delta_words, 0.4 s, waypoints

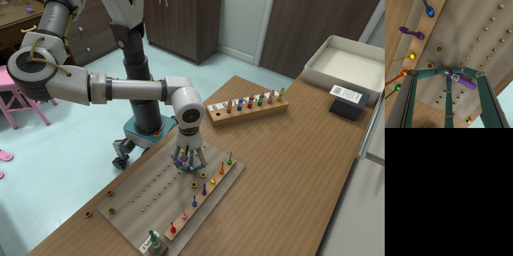R -16 701 451, 0 100 0, -78 0 63, 19, tips 0 -17 199, 13 8 201, -13 8 201. Base. Camera 724, -1 74 67, 100 1 0

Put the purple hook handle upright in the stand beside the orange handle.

R right 10 up 40 away 20 tipnear 7 tipright 8 close 15t500505499i488496497m512496496 B500500500
